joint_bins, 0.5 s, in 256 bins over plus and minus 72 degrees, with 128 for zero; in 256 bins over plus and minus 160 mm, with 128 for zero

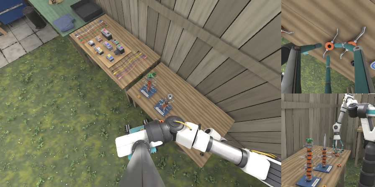R joints 60 139 -140 117 -68 22 -88, -80 -454 55, 6 20 -98, -86 -49 -15, 52, tips 0 -32 199, 28 16 199, -28 16 200. Torso joints 384. Base. Camera 41 -25 1163, 35 -9 -93, -27 -96 -1

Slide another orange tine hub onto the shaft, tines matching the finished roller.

136 121 119 122 127 123 130 60 128 133 128 123 125 128 133 125 128 128 128 128 128
